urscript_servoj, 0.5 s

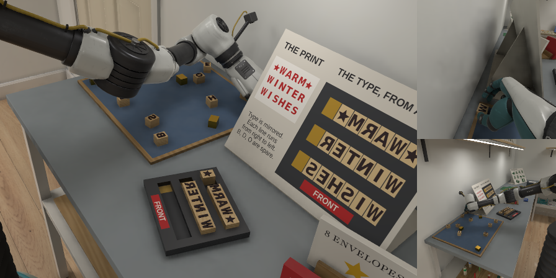R joints 3 63 59 19 -82 148, 244 -833 50, 23 -47 -85, -91 -42 -1, 32, tips 15 23 124, 24 70 125, 7 71 125, -10 40 66, -21 39 60. Torso joints 312. Base. Camera -682 -519 635, 79 -14 -60, -13 -99 6
servoj([0.0496, 1.1056, 1.0349, 0.3373, -1.4292, 2.5750])
rq_move(169)
set_thumb([0.015, 0.023, 0.124])
set_index([0.024, 0.070, 0.125])
set_middle([0.007, 0.071, 0.125])
set_ring([-0.010, 0.040, 0.066])
set_little([-0.021, 0.039, 0.060])
set_torso([0.312])
set_base([0.000, 0.000, 0.0000])

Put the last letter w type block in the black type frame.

servoj([0.1200, 1.0363, 0.9520, 0.2446, -1.3860, 2.5484])
rq_move(168)
set_little([-0.022, 0.039, 0.059])
set_base([0.000, 0.000, 0.0004])
